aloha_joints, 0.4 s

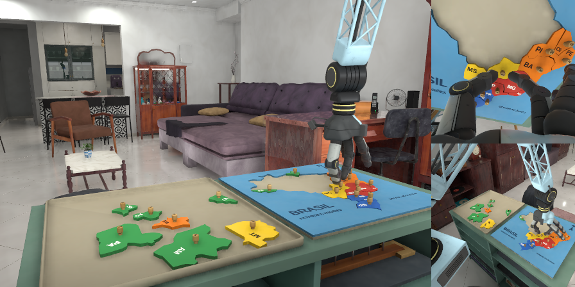R joints 31 43 -3 114 1 21 52, 558 -347 52, 2 -5 -100, 5 -100 5, 20, tips 0 -23 176, 30 122 159, 0 21 178, -30 121 160. Torso joints 537. Base. Camera 102 550 326, 73 -66 -19, -67 -74 -1
[0.549, 0.748, -0.056, 1.982, 0.018, 0.372, 0.911, 0.13, 0.000, -0.023, 0.176, 0.030, 0.122, 0.159, 0.000, 0.021, 0.178, -0.030, 0.121, 0.160, 0.537, 0.000, 0.000, 0.000]

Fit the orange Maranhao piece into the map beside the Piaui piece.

[0.460, 0.693, -0.071, 2.023, 0.030, 0.390, 0.979, 0.14, 0.000, -0.024, 0.176, 0.030, 0.124, 0.157, 0.000, 0.021, 0.178, -0.030, 0.124, 0.157, 0.536, 0.000, 0.000, -0.001]
